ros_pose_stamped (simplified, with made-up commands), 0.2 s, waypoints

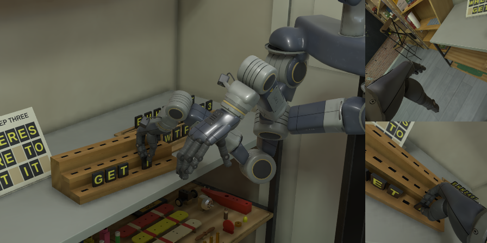R 448 -384 69, 2 -7 -100, 29 -95 8, 6, tips 15 35 124, 24 56 125, 7 56 125, -10 42 56, -22 41 51. L 505 115 261, 0 0 -100, -100 0 0, 96, tips 15 12 123, 21 -106 124, 4 -106 125, -13 -107 122, -28 -104 102. Base. Camera 1078 1220 843, -40 -85 -36, -91 42 2
right_pose: {position: {x: 0.4484, y: -0.3839, z: 0.0694}, orientation: {x: 0.989, y: 0.146, z: 0.006, w: 0.038}}
right_gripper: {position: 0.0055}
right_thumb: {thumb_x: 0.0149, thumb_y: 0.0355, thumb_z: 0.1240}
right_index: {index_x: 0.0240, index_y: 0.0558, index_z: 0.1255}
right_middle: {middle_x: 0.0068, middle_y: 0.0562, middle_z: 0.1252}
right_ring: {ring_x: -0.0097, ring_y: 0.0419, ring_z: 0.0564}
right_little: {little_x: -0.0220, little_y: 0.0411, little_z: 0.0513}
left_pose: {position: {x: 0.5048, y: 0.1147, z: 0.2608}, orientation: {x: 0.707, y: -0.707, z: -0.001, w: 0.000}}
left_gripper: {position: 0.0960}
left_thumb: {thumb_x: 0.0151, thumb_y: 0.0120, thumb_z: 0.1231}
left_index: {index_x: 0.0211, index_y: -0.1057, index_z: 0.1242}
left_middle: {middle_x: 0.0040, middle_y: -0.1062, middle_z: 0.1253}
left_ring: {ring_x: -0.0125, ring_y: -0.1069, ring_z: 0.1215}
left_little: {little_x: -0.0281, little_y: -0.1044, little_z: 0.1022}
base: {forward: 0.0000, left: 0.0000, turn_left: 0.000}

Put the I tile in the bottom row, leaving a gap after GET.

right_pose: {position: {x: 0.4486, y: -0.3842, z: 0.0715}, orientation: {x: 0.989, y: 0.146, z: 0.005, w: 0.038}}
right_gripper: {position: 0.0107}
right_thumb: {thumb_x: 0.0149, thumb_y: 0.0325, thumb_z: 0.1240}
right_index: {index_x: 0.0239, index_y: 0.0593, index_z: 0.1254}
right_middle: {middle_x: 0.0072, middle_y: 0.0597, middle_z: 0.1252}
right_ring: {ring_x: -0.0099, ring_y: 0.0421, ring_z: 0.0563}
right_little: {little_x: -0.0219, little_y: 0.0405, little_z: 0.0512}
left_pose: {position: {x: 0.5051, y: 0.1146, z: 0.2606}, orientation: {x: 0.707, y: -0.707, z: -0.001, w: 0.000}}
